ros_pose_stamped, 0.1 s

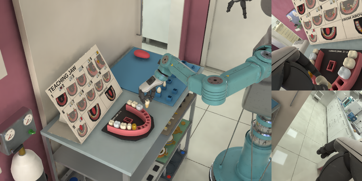R 400 -330 272, 0 0 -100, 98 -20 0, 96, tips 15 -12 123, 21 106 124, 4 106 125. L 469 508 129, 0 0 -100, -47 -88 0, 9, tips 15 -28 125, 15 -62 126, 7 -44 66. Base. Camera -174 1494 1133, 45 -63 -63, -81 -59 1
right_pose: {position: {x: 0.4001, y: -0.3296, z: 0.2718}, orientation: {x: -0.774, y: -0.633, z: 0.000, w: 0.000}}
right_gripper: {position: 0.0960}
right_thumb: {thumb_x: 0.0150, thumb_y: -0.0120, thumb_z: 0.1231}
right_index: {index_x: 0.0212, index_y: 0.1056, index_z: 0.1243}
right_middle: {middle_x: 0.0041, middle_y: 0.1063, middle_z: 0.1253}
left_pose: {position: {x: 0.4691, y: 0.5081, z: 0.1291}, orientation: {x: 0.970, y: -0.244, z: -0.001, w: 0.002}}
left_gripper: {position: 0.0093}
left_thumb: {thumb_x: 0.0153, thumb_y: -0.0284, thumb_z: 0.1245}
left_index: {index_x: 0.0153, index_y: -0.0618, index_z: 0.1258}
left_middle: {middle_x: 0.0069, middle_y: -0.0436, middle_z: 0.0656}
base: {forward: 0.0000, left: 0.0000, turn_left: 0.000}

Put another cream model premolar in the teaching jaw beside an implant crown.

right_pose: {position: {x: 0.4002, y: -0.3297, z: 0.2717}, orientation: {x: -0.774, y: -0.633, z: 0.001, w: 0.000}}
left_pose: {position: {x: 0.4681, y: 0.5149, z: 0.1261}, orientation: {x: 0.974, y: -0.227, z: -0.001, w: -0.004}}
left_gripper: {position: 0.0000}
left_thumb: {thumb_x: 0.0155, thumb_y: -0.0346, thumb_z: 0.1233}
left_index: {index_x: 0.0158, index_y: -0.0558, index_z: 0.1243}
left_middle: {middle_x: 0.0068, middle_y: -0.0436, middle_z: 0.0654}
base: {forward: 0.0001, left: 0.0002, turn_left: 0.000}
